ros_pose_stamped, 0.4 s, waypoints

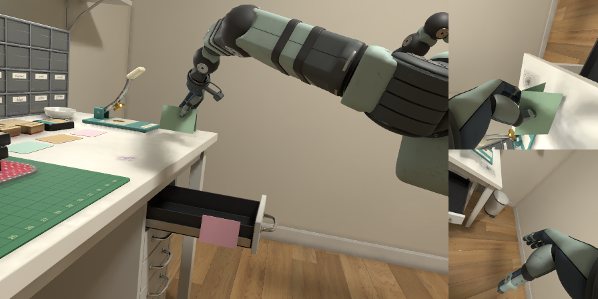R 439 -270 929, 0 0 -100, 100 0 0, 81, tips 13 -10 103, 18 89 104, 3 90 105, -11 90 102. L 728 214 833, 37 35 -86, -68 74 1, 12, tips 13 -26 105, 18 -52 106, 4 -49 105, -10 -44 102. Camera -183 707 954, 79 -57 -21, -56 -82 12
right_pose: {position: {x: 0.4389, y: -0.2704, z: 0.9288}, orientation: {x: -0.707, y: -0.707, z: 0.001, w: 0.001}}
right_gripper: {position: 0.0806}
right_thumb: {thumb_x: 0.0125, thumb_y: -0.0104, thumb_z: 0.1033}
right_index: {index_x: 0.0177, index_y: 0.0890, index_z: 0.1043}
right_middle: {middle_x: 0.0033, middle_y: 0.0896, middle_z: 0.1053}
right_ring: {ring_x: -0.0105, ring_y: 0.0899, ring_z: 0.1022}
left_pose: {position: {x: 0.7278, y: 0.2139, z: 0.8329}, orientation: {x: -0.350, y: 0.899, z: 0.099, w: 0.245}}
left_gripper: {position: 0.0118}
left_thumb: {thumb_x: 0.0132, thumb_y: -0.0257, thumb_z: 0.1048}
left_index: {index_x: 0.0178, index_y: -0.0518, index_z: 0.1057}
left_middle: {middle_x: 0.0035, middle_y: -0.0485, middle_z: 0.1053}
left_ring: {ring_x: -0.0103, ring_y: -0.0441, ring_z: 0.1025}

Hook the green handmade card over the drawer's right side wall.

right_pose: {position: {x: 0.4389, y: -0.2712, z: 0.9285}, orientation: {x: -0.707, y: -0.707, z: 0.001, w: 0.000}}
left_pose: {position: {x: 0.6732, y: 0.0894, z: 0.8287}, orientation: {x: -0.349, y: 0.899, z: 0.103, w: 0.242}}
left_gripper: {position: 0.0000}
left_thumb: {thumb_x: 0.0138, thumb_y: -0.0342, thumb_z: 0.1024}
left_index: {index_x: 0.0178, index_y: -0.0470, index_z: 0.1042}
left_middle: {middle_x: 0.0037, middle_y: -0.0453, middle_z: 0.1038}
left_ring: {ring_x: -0.0100, ring_y: -0.0426, ring_z: 0.1018}
